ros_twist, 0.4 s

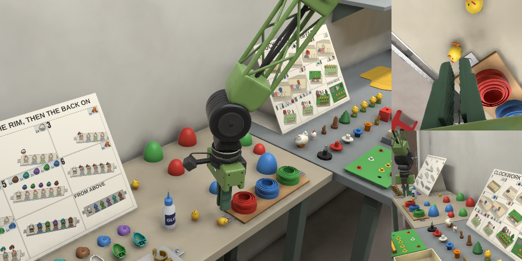R 757 220 47, 0 0 -100, 53 -85 0, 9. Base. Camera 636 1064 699, 19 -86 -47, -97 -22 1

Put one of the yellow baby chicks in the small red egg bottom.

twist: {linear: {x: 0.001, y: 0.004, z: -0.019}, angular: {x: -0.01, y: 0.00, z: 0.24}}
gripper: {position: 0.010}
cmd_vel: {linear: {x: 0.000, y: 0.000}, angular: {z: 0.000}}
